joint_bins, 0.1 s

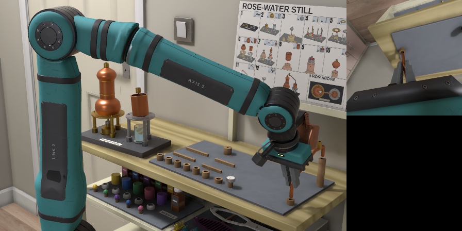R joints 50 -3 115 23 58 -69, 495 -400 70, 38 6 -92, -15 99 0, 8. Camera -443 -1133 598, 58 76 -29, 80 -61 0

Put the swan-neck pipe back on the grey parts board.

128 128 128 127 128 129 0
